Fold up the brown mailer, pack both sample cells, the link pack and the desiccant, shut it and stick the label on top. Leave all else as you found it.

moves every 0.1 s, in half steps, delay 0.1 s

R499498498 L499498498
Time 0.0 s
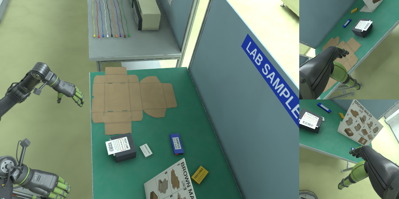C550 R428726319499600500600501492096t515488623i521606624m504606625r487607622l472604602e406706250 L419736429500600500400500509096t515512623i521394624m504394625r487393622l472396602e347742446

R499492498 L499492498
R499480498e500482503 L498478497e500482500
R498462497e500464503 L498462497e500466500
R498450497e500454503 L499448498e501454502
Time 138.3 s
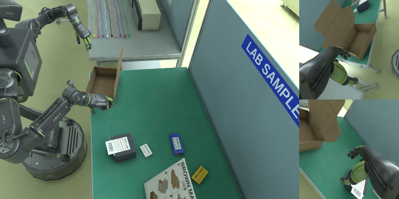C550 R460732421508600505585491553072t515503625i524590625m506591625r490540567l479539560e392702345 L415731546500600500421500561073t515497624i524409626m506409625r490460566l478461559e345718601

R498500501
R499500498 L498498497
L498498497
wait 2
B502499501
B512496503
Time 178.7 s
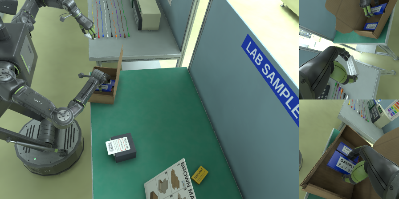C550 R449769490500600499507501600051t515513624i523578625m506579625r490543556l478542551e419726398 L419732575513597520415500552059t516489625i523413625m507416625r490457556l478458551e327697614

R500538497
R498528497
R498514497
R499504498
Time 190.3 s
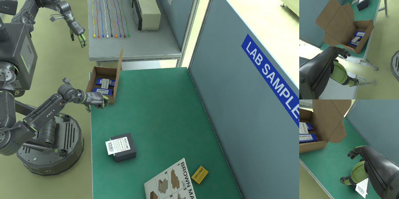C550 R454733424507600504585492552072t515503625i524591625m506590626r490540566l478539559e381703353 L405732553500600500419500559081t515501625i524405626m506405625r490459566l479461559e327697614

hold
L500498500 B502497502
B506490505
B511480510
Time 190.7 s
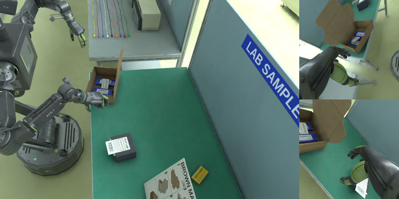C550 R454733424508600504585491552072t515503625i524591625m506590626r490540566l478539559e382703353 L405732553500600500419500559081t515501625i524405626m506405625r490459566l479461559e327697613

B516470515
B522462519
R505504493 B526455523
B529450526
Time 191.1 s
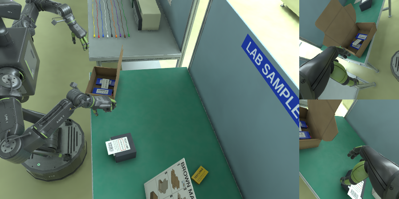C550 R466733417507600505583491556072t515503625i524591625m506590626r490540566l478539559e395703344 L411732544500600500416500555081t515501625i524405626m506405625r490459566l479461559e331698603

B532446528
B534443529
B535441530
B534442530
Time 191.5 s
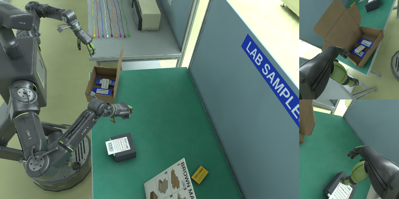C550 R489733408507600505577492563072t515503625i524591625m506590626r490540566l478539559e423703330 L423732529500600500412500547081t515501625i524405626m506405625r490459566l479461559e337697582

B533444529
B531448527
B528453525
B523459522
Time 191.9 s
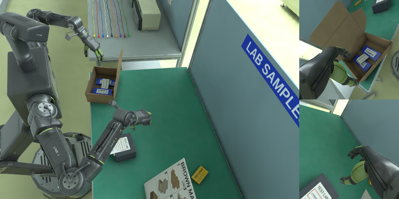C550 R513734400506600506572492569072t515503625i524591625m506590626r490540566l478539559e454703317 L437732515500600500408500540081t515501625i524405626m506405625r490459566l479461559e346697560

B519467518
B514475512
B509484508
hold
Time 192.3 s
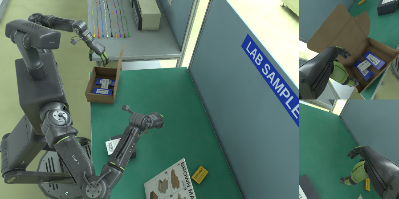C550 R526734397506600506569492572072t515503625i524591625m506590626r490540566l478539559e473703311 L445732509500600500406500535081t515501625i524405626m506405625r490459566l479461559e352697548

hold
hold
R531508475501524502500t500499500m500501500 B500500500
R569524445501550504500i500501500
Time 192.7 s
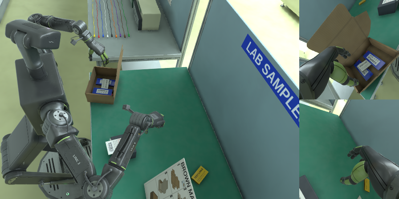C550 R526733398506600506569491572072t515503625i524591625m506590626r490540566l478539559e475703310 L444732509500600500406500535081t515501625i524405626m506405625r490459566l479461559e353697546

R582530432501560504500
R580528436500560503500t500499500i500501500m500501500
R578526438498562504500
R577524439498562504500t500499500i500501500m500501500
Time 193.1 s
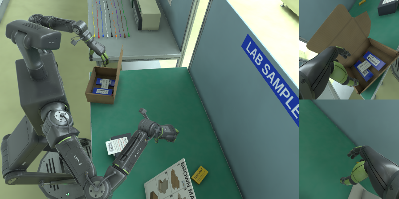C550 R544739384505600504593494535074t515502625i524591625m506591626r490540566l478539559e476704310 L445732508500600500406500535081t515501625i524405626m506405625r490459566l479461559e353697546

R578524440500562503500
R579526439500560503500t500499500i500501500m500501500
R578526438498560501500
R578524438498562501500t500499500i500501500m500501500
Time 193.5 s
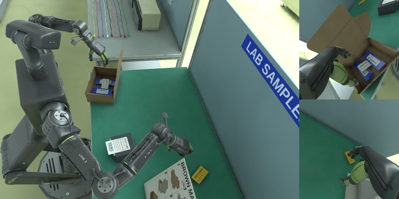C550 R561745371503600502600497491076t515501625i524592625m506592626r490540566l478539559e481708316 L444732509500600500406500535081t515501625i524405626m506405625r490459566l479461559e353697546

R579524439500562503500e544514555
R579524439500560503500t500499500i500501500m500501500e547506562
R578522440498560501500e549506574
R570520444498556501500
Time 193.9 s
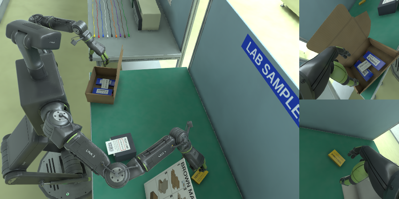C550 R578751357501600501586500449078t515500625i524593625m506593626r490540566l478539559e490711327 L445732509500600500406500535081t515501625i524405626m506405625r490459566l479461559e353697546

R544514465498538501500
R516504488
hold
hold
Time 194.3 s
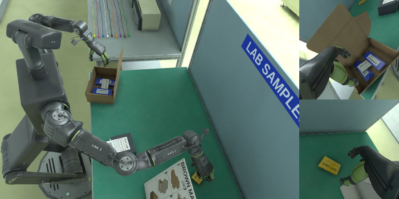C550 R586754351500600500573500431078t515500625i524593625m506593626r490540566l478539559e497712339 L445732509500600500406500535081t515501625i524405626m506405625r490459566l479461559e353697546

R512528511
R529558523499498498500t500505500i500497500m500498499
R534570529t500503500
R530564525500498500500t500507501i500496501m500496500r500500499
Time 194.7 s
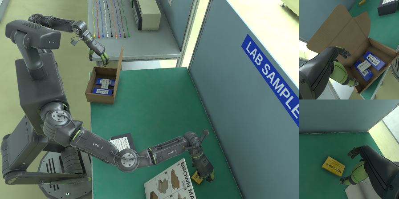C550 R590762354500600500573500432075t515502625i524592625m506592625r490540566l478539559e498714343 L444732509500600500406500535081t515501625i524405626m506405625r490459566l479461559e353697546

R517556515500498500500t500499500i500499500m500499500r500500501
R505548506t500499500
R498544501m500501500r500500501
R499542498i500501500
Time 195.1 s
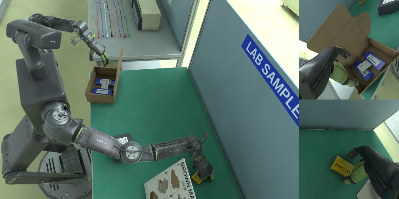C550 R593774357500600500574500432072t515503625i524590625m506590625r490540566l478539559e501717353 L445732509500600500406500535081t515501625i524405626m506405625r490459566l479461559e353697546

R499526498
hold
hold
hold
R497502500t500502500i500499500m500498500r500500499
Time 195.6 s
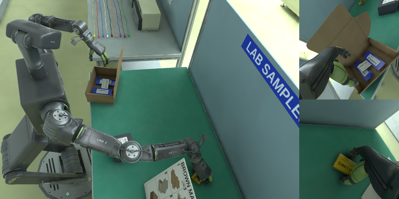C550 R593779357500600500574500432073t515503625i524591626m506591625r490540566l478539559e500720355 L445732509500600500406500535081t515501625i524405626m506405625r490459566l479461559e353697546

R497504500t501506500i500497500m500496500r500500498l501500498
Rt500501500i500499500m500499500r500500499l501500500
R499506498t501506500i500497500m500498500r500500499l501500499
Rt500506500m500498500r500500497l500500498
Rt500505500i500499500m500499500
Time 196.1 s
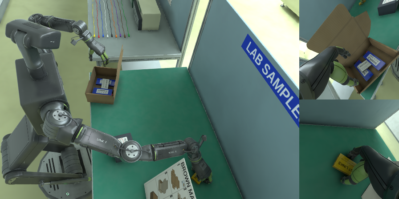C550 R593779357500600500574500432069t515504624i524588626m506588625r490540565l479539558e500720356 L444732509500600500406500535081t515501625i524405626m506405625r490459566l479461559e353697546

R499504498t500506500i500498500m500496500r500500497l500500498
Rt501511500i500495500m500494500r500501497l501501498
R499502498t501514500i499494500m500492500l501501498
R499500498t501514500i499494500m500493500r500500497l501501498
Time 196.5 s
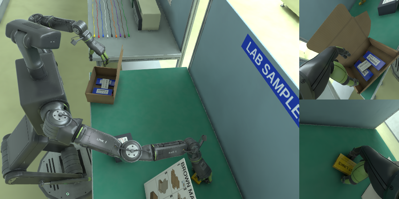C550 R593779357500600500574500432061t515509624i524584626m506584625r490540561l479540555e500720356 L444732509500600500406500535081t515501625i524405626m506405625r490459566l479461559e353697546

R499498498t501513499i500493500m500493500r500501497l500501498
R499496498t501511498i500492499m500493499l500500498
Rt500510498i500492499m500492499r500501498l500501498
Rt500511498m500491498r500501498
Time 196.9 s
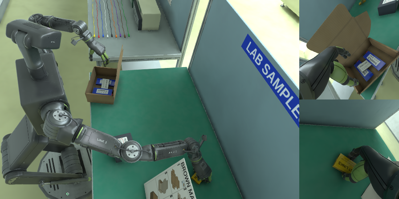C550 R593779357500600500574500432046t516518624i523579625m506579625r490541558l479541553e500720356 L445732509500600500406500535081t515501625i524405626m506405625r490459566l479461559e353697546

Rm500492499l500501499
Rm500493499r500501499
Rr499501499
R499492498
R497476500
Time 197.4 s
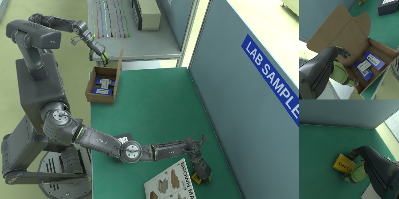C550 R593779357500600500574500432046t515517624i523578625m506578625r490542556l478542551e500720355 L445732509500600500406500535081t515501625i524405626m506405625r490459566l479461559e353697546

R496458498
R490436490
R483418482
R474404474e491464441
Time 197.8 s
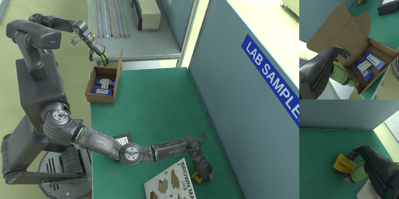C550 R592771356500600500574500432046t515517624i523578625m506578625r490543556l478542551e500718351 L445732509500600500406500535081t515501625i524405626m506405625r490459566l479461559e353697546

R473408473
R481442482
R492476493
R498496501
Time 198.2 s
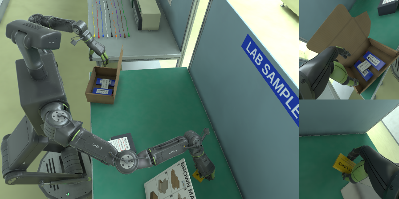C550 R588754351501600500574499432046t515517624i523578625m506578625r489543556l478542551e498712340 L444732508500600500406500535081t515501625i524405626m506405625r490459566l479461559e353697546

hold
hold
hold
R496448498500476500500
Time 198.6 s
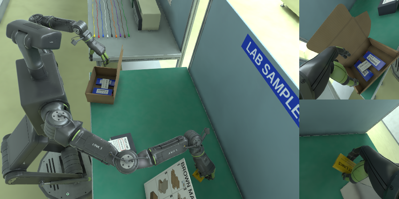C550 R588754351500600500574500432046t515517624i523578625m506578625r489543556l478542551e498711341 L445732509500600500406500535081t515501625i524405626m506405625r490459566l479461559e353697546

R494404502500450500500
R481396508500440500500
R463420522500440500500
R439452536500442500500t501512498m500493498
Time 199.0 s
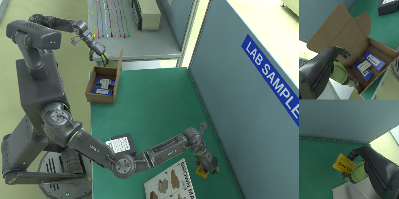C550 R586739352500600500590500456046t515517624i523578625m506578625r489543556l478542551e495707334 L445732509500600500406500535081t515501625i524405626m506405625r490459566l479461559e353697546

R417478551500442500500
R403494557500440500500
R399498560501440502500e449486439
R398500561501440502500e454482449
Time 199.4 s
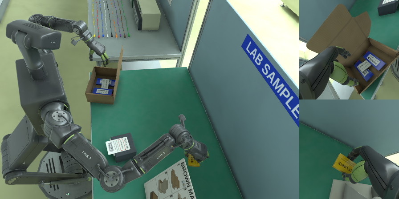C550 R571732362501600499600499499046t516517624i524578625m506577625r489543556l478542551e486706320 L445732509500600500406500535081t515501625i524405626m506405625r490459566l479461559e353697546

R398500561501440502500
R398500561502440503500
R399498563502440503500
R399500563501442502500
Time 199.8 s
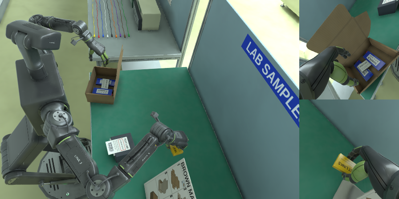C550 R549732375501600499591499542046t516517624i524578625m507577625r489543556l478542551e476703311 L444732509500600500406500535081t515501625i524405626m506405625r490459566l479461559e354698546

R397500564501440502500
R397500564500440503500
R405500558500444503500
R440500537501466502500
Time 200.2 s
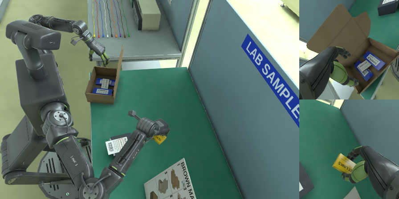C550 R527732388501600499564500577046t516517624i524578625m507577625r489543556l478542551e473701308 L444732509500600500406500535081t515501625i524405626m506405625r490459566l479461559e354698546

R478500515
R497500502502498503500
hold
hold
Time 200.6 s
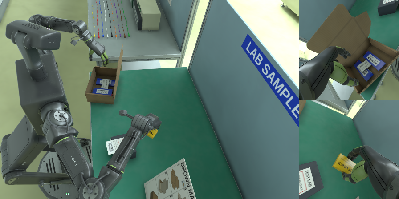C550 R520733393501600500551500586046t516517624i524578625m507577625r489543556l478542551e473702308 L444732509500600500406500535081t515501625i524405626m506405625r490459566l479461559e354698546

hold
hold
R500500500
R502500499
hold
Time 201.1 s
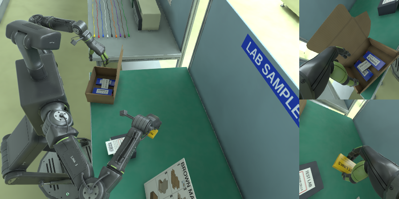C550 R520733393500600500551500586046t516517624i524578625m507577625r489543556l478542551e473702308 L444732509500600500406500535081t515501625i524405626m506405625r490459566l479461559e354698546

hold
hold
R498492501e500492500 L500494500e499490498
R498480501e500478500 L500480500e499476498
R500464500e500462500 L500464500e499462498
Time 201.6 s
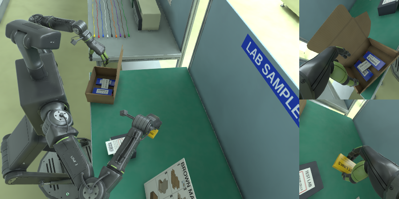C550 R520732393500600500551500586046t516517624i524578625m507577625r489543556l478542551e473701308 L444731509500600500406500535081t515501625i524405626m506405625r490459566l479461559e354698546

R500454500e500456500 L499454498e500456500
R499448498e500454500 L499450498e500456500
R499454498e500454500 L499454498e500456500
R499464498e500462500 L498466501e499460498
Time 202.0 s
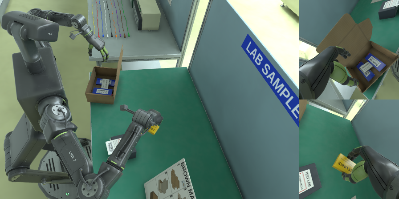C550 R520722393500600500551500586046t516517624i524578625m507577625r489543556l478542551e473692308 L444721509500600500406500535081t515501625i524405626m506405625r490459566l479461559e354689546

Re500480500 L498484501e497478500
Le500496500
R497498500
hold
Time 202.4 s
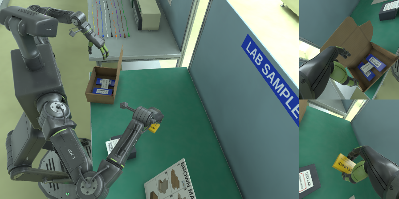C550 R520719393500600500551500586046t516517624i524578625m507577625r489543556l478542551e472687308 L445718509500600500406500535081t515501625i524405626m506405625r490459566l479461559e353684546

hold
hold
B498503498
B495509494
B491518488
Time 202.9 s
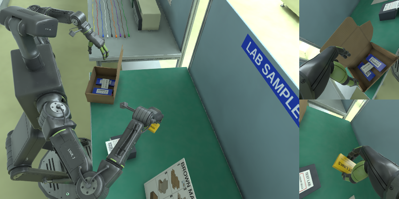C550 R520719393500600500551500586046t516517624i524578625m507577625r489543556l478542551e472688308 L445718509500600500406500535081t515501625i524405626m506405625r490459566l479461559e353684547

R493494503499500498500 B486526483
B482533478
B479539474
R497496502 B476545470
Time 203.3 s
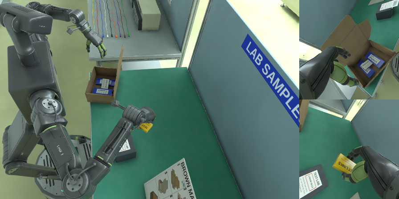C550 R510719394500600500555500583046t516517624i524578625m507577625r489543556l478542551e458687311 L440718513500600500408500540081t515501625i524405626m506405625r490459566l479461559e350683555

B473551466
B471555464
B470559462
L497498502 B469561459
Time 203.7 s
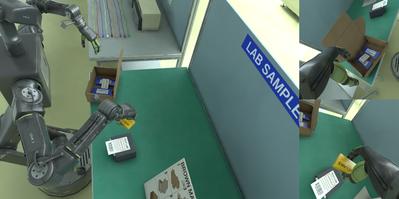C550 R488719397500600500563500578046t516517624i524578625m507577625r489543556l478542551e428688321 L430718523500600500412500548081t515501625i524405626m506405625r490459566l479461559e345683574

B468563458
B467564458
B467563459
B468561459
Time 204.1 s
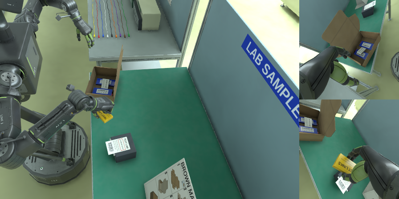C550 R461719406500600500572500569046t516517624i524578625m507577625r489543556l478542551e393688337 L419718538500600500419500559081t515501625i524405626m506405625r490459566l479461559e342684598

B470558461
B472555464
B474551467
B476546470
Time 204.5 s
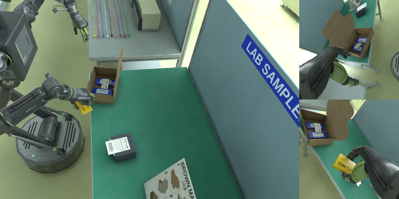C550 R437719416500600500580500560046t516517624i524578625m507577625r489543556l478542551e362688355 L411718552500600500426500568081t515501625i524405626m506405625r490459566l479461559e341684621

B479539473
B482533478
B486526483
B490518488
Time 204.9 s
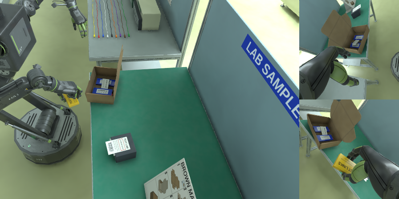C550 R421719426500600499584500554046t516517624i524578625m507577625r489543556l478542551e341688370 L406718563500600500432500573081t515501625i524405626m506405625r490459566l479461559e343684637

B494510493
hold
hold
hold
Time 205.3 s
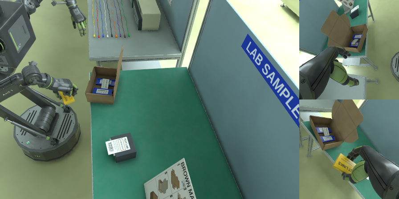C550 R417719428500600500586500552046t516517624i524578625m507577625r489543556l478542551e335687375 L405718566500600500434500575081t515501625i524405626m506405625r490459566l479461559e343684642

hold
hold
hold
Rt501512499m500492498
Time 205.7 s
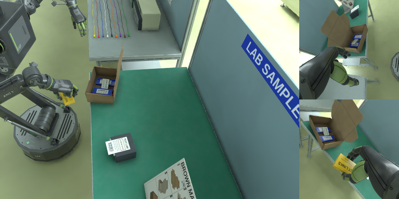C550 R417719428500600500586500552046t516517624i524578625m507577625r489543556l478542551e335688375 L406718565500600500434500575081t515501625i524405626m506405625r490459566l479461559e343684642

hold
hold
R523520545500480500500
R546540593500458500500
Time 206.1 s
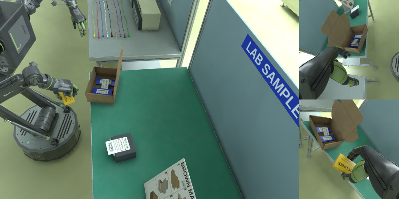C550 R417719428500600500586500552046t516517625i524577625m507577625r489543556l478542551e335688375 L405718566500600500434500575081t515501625i524405626m506405625r490459566l479461559e343684642

R560552616498450501500
R560550613500450500500
R557550613500450500500
R554550613499450498500e605538577
